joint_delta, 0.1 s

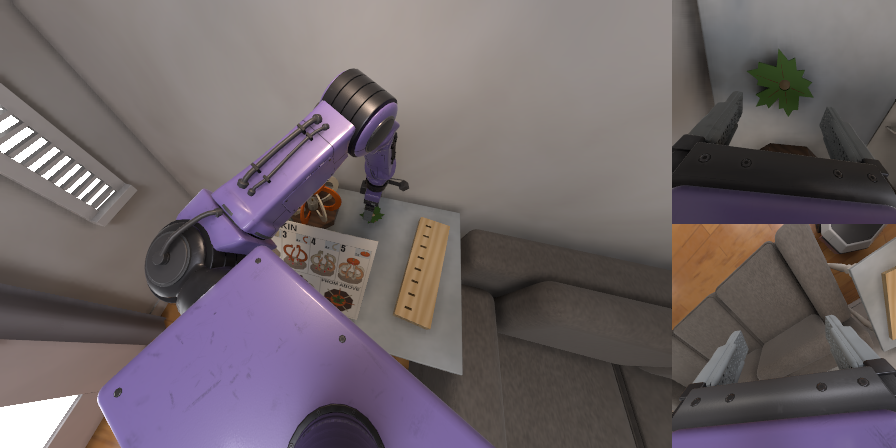R joints 156 -9 -79 101 57 -101 -50, 262 -559 520, 0 0 -100, 0 100 0, 94. L joints 112 -8 -8 83 30 -36 108, 541 244 80, 0 0 -100, -93 -37 0, 94. Torso joints 822. Base. Head 40 60. Camera 101 43 761, 38 32 -87, 64 -77 0

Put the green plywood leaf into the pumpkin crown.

R500500500500500500501500 L468502497477500510501500 B500500500
